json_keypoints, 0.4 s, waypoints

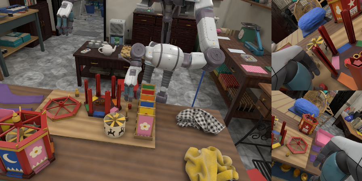R 602 -437 345, 0 0 -100, 98 18 0, 26, tips 22 35 153, 30 82 155, 6 81 154. L 686 55 96, 0 0 -100, -93 -36 0, 33, tips 21 -31 153, 30 -84 155, 6 -84 154. Camera 1465 425 694, -77 -33 -54, -44 89 8
{"right": {"points": [602.0, -437.1, 464.8, 579.6, -440.8, 344.7, 625.0, -432.5, 344.8], "thumb": [21.7, 34.6, 153.1], "index": [30.2, 81.5, 154.8], "middle": [5.8, 80.7, 154.3]}, "left": {"points": [687.0, 54.7, 216.1, 661.9, 45.1, 96.2, 711.0, 63.9, 96.0], "thumb": [21.4, -31.2, 152.9], "index": [29.6, -84.5, 154.9], "middle": [6.0, -83.9, 154.5]}}

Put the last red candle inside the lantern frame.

{"right": {"points": [602.2, -437.4, 464.8, 579.8, -441.0, 344.7, 625.1, -432.8, 344.9], "thumb": [21.7, 34.7, 153.1], "index": [30.2, 81.6, 154.8], "middle": [5.8, 80.9, 154.4]}, "left": {"points": [689.0, 63.2, 180.8, 666.4, 54.6, 60.9, 710.4, 71.4, 60.7], "thumb": [21.5, -32.8, 153.3], "index": [29.6, -81.5, 154.4], "middle": [6.0, -81.9, 154.5]}}
